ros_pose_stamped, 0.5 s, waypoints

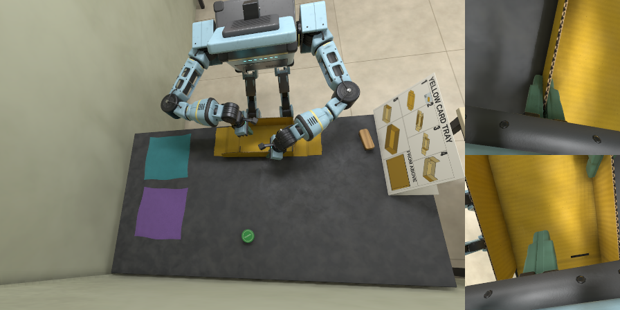R 454 -69 877, 1 27 -96, 100 -3 0, 0. L 558 14 822, -2 -42 -91, -100 5 -1, 2. Base. Camera 1021 102 2036, -36 -20 -91, -2 98 -21
right_pose: {position: {x: 0.4544, y: -0.0691, z: 0.8766}, orientation: {x: -0.711, y: -0.690, z: -0.099, w: 0.095}}
right_gripper: {position: 0.0000}
left_pose: {position: {x: 0.5583, y: 0.0143, z: 0.8219}, orientation: {x: 0.673, y: -0.707, z: 0.152, w: 0.155}}
left_gripper: {position: 0.0023}
base: {forward: 0.0000, left: 0.0000, turn_left: 0.000}

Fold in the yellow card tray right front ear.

right_pose: {position: {x: 0.4023, y: -0.1117, z: 0.9068}, orientation: {x: -0.719, y: -0.691, z: -0.047, w: 0.049}}
left_pose: {position: {x: 0.5592, y: 0.0143, z: 0.8119}, orientation: {x: 0.675, y: -0.705, z: 0.152, w: 0.156}}
left_gripper: {position: 0.0000}
base: {forward: -0.0001, left: 0.0000, turn_left: 0.000}
